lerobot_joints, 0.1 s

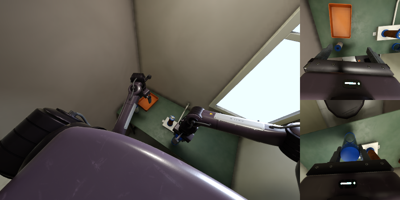R joints 76 21 -115 99 -62 -17 2, 365 -60 158, 0 0 -100, 26 96 0, 53. L joints 6 -1 7 104 11 -101 -35, 496 271 246, 15 -5 -99, -30 -95 0, 110. Torso joints 930. Base. Camera 120 33 850, 51 25 -82, 45 -89 0
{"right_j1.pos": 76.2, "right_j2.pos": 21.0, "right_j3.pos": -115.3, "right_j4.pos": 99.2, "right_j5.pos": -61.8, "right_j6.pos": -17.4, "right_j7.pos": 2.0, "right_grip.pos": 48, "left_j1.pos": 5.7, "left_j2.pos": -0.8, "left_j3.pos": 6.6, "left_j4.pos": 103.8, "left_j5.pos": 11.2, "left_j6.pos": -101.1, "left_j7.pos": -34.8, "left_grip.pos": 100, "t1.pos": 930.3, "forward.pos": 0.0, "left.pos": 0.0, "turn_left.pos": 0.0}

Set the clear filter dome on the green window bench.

{"right_j1.pos": 75.7, "right_j2.pos": 20.7, "right_j3.pos": -115.5, "right_j4.pos": 98.4, "right_j5.pos": -61.4, "right_j6.pos": -17.5, "right_j7.pos": 1.6, "right_grip.pos": 39, "left_j1.pos": 5.7, "left_j2.pos": -0.8, "left_j3.pos": 6.6, "left_j4.pos": 103.8, "left_j5.pos": 11.2, "left_j6.pos": -101.1, "left_j7.pos": -34.9, "left_grip.pos": 100, "t1.pos": 930.2, "forward.pos": -0.2, "left.pos": 0.2, "turn_left.pos": 0.0}
